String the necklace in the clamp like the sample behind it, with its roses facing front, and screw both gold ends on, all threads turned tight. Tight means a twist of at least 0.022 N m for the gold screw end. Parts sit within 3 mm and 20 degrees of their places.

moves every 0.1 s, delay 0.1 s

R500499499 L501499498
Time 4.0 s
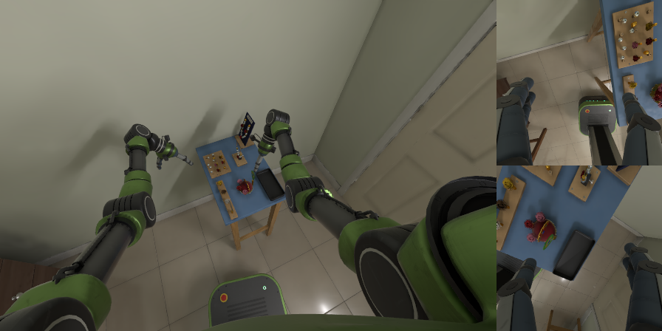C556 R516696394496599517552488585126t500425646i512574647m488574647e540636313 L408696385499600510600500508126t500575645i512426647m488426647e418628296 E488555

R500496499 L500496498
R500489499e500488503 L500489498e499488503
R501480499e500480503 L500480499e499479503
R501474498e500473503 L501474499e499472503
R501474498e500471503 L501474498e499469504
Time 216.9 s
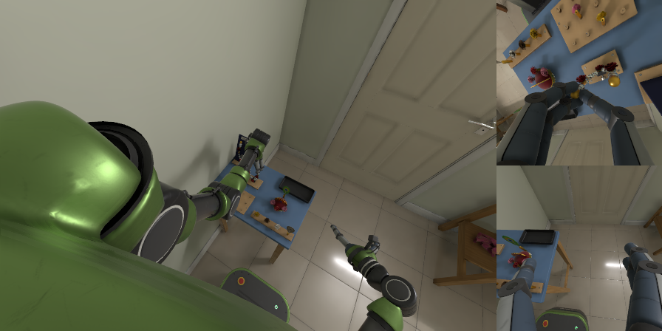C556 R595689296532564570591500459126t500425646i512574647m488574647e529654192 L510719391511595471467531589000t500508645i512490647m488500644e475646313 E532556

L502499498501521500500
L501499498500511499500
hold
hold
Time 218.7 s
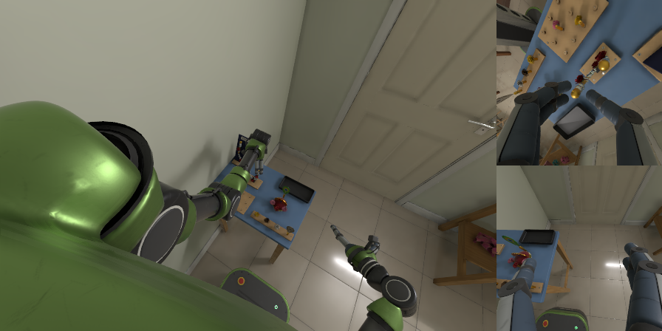C556 R594689296532564570591500459126t500425646i512574647m488574647e528654192 L510719391501595470497530595024t500519645i512480647m488476648e475646313 E532556

Li500503500m500507499
hold
hold
hold
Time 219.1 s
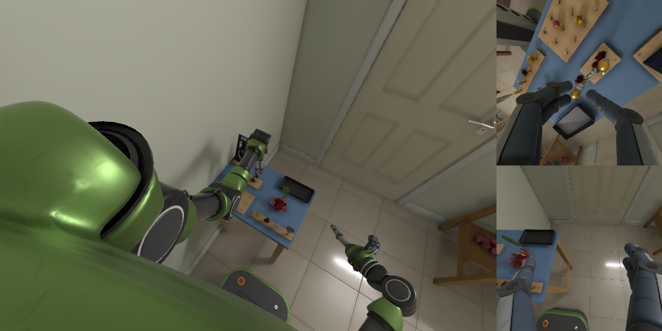C556 R595689296532564570591500459126t500425646i512574647m488574647e528654192 L510719391501595469497531595020t500519645i512482647m488481647e475646313 E532556

hold
hold
L499494498500499499500t500508500i500491500m500492500
L498488497501497497500t500510500i500489500m500490500
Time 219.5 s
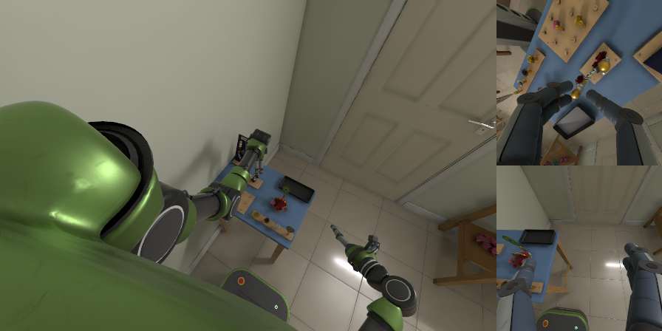C556 R595689296532564570591500459126t500425646i512574647m488574647e528654192 L510719391501595470497531595020t500519645i512482647m488482647e475646313 E532556

L495487495502490492500i500491500
L493490493502482487500
L491493492500472481500
L490495491498465476500
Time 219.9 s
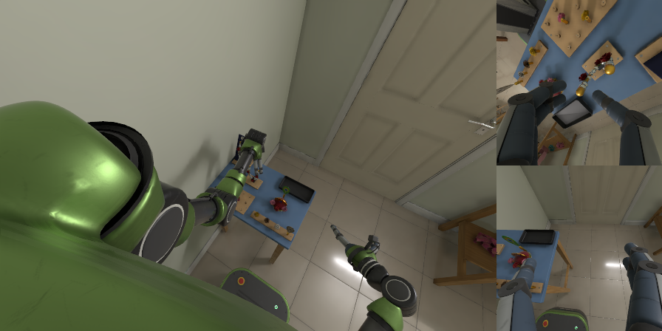C556 R594689296532564570591500459126t500425646i512574647m488574647e528654192 L509716389514595472488530595039t500529645i512473647m488473647e472649309 E532556

L489497490496460473500
L489497489494458472500
L489498488491458472500
L489498488489458472500
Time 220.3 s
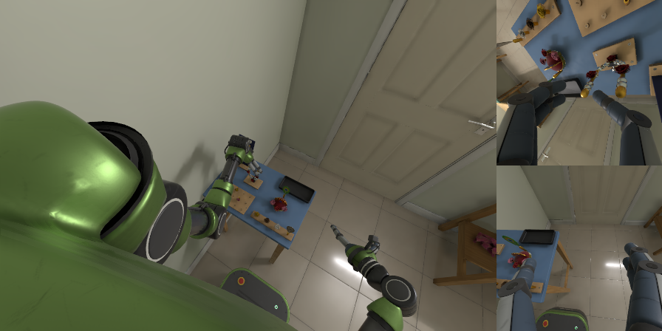C556 R595689296532564570591500459126t500425646i512574647m488574647e529654192 L507715387552584483459542581039t500529645i512472647m488472647e465653300 E532556

L490498488488458472500
L490498488486458473500
L490499487484459473500
L490500486483459473500
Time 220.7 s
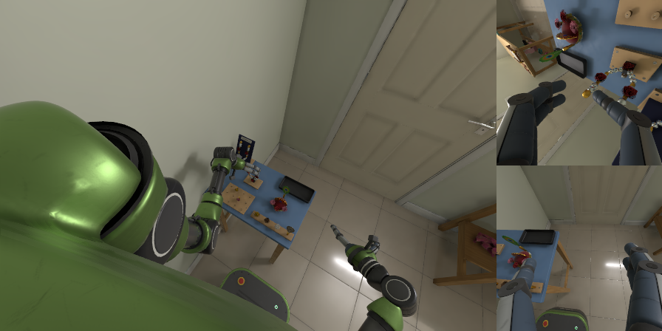C556 R595689296532564570591500459126t500425646i512574647m488574647e529654192 L504714384578562504444567549039t500529645i512472647m488472647e459657289 E532556

L491500486482460473500
L491501486481460473500
L491501487479461473500
L492501486478461473500
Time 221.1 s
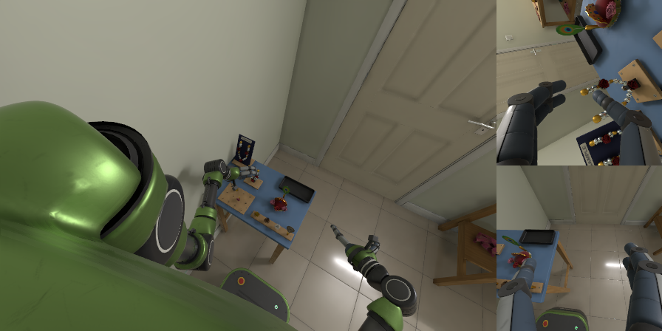C556 R595689296532564570591500459126t500425646i512574647m488574647e529654192 L501713380586540532455589508039t500529645i512472647m488472647e457658278 E532556

L492501486477462473500
L492502486476463473500
L492502486475464472500
L492502486473464472500
